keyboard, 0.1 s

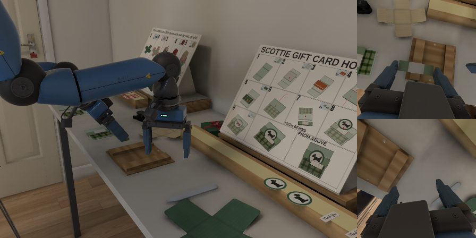R -32 385 794, 0 100 0, 98 0 -22, 94. L -189 377 917, 49 82 30, 52 0 -85, 88. Base. Camera 452, 0 35 94, 100 1 0

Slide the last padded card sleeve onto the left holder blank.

L> x3 B 10 4 1.5
